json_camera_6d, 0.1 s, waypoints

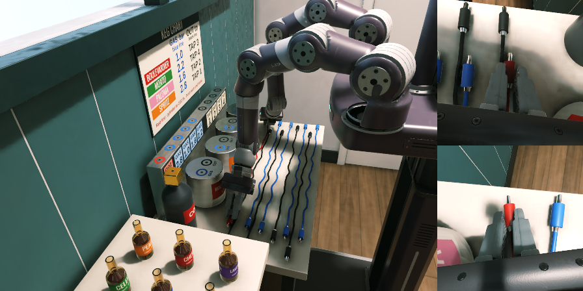R 229 -112 1479, -2 27 96, 100 1 2, 14. L 39 214 985, -24 97 -10, -90 -19 38, 14. Base. Camera 740, -7 -84 -54
{"right": {"position": [0.229, -0.112, 1.479], "rotation": [0.005, -0.964, 0.267, 1.000, 0.011, 0.018], "gripper": 0.014}, "left": {"position": [0.039, 0.214, 0.985], "rotation": [-0.353, -0.179, -0.918, -0.904, -0.187, 0.384], "gripper": 0.014}, "base": [0.000, 0.000, 0.000]}

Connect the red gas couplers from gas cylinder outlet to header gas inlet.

{"right": {"position": [0.259, -0.143, 1.417], "rotation": [0.117, -0.932, 0.343, 0.991, 0.086, -0.104], "gripper": 0.000}, "left": {"position": [0.054, 0.170, 0.958], "rotation": [-0.347, 0.003, -0.938, -0.923, -0.180, 0.341], "gripper": 0.000}, "base": [0.000, 0.000, 0.000]}
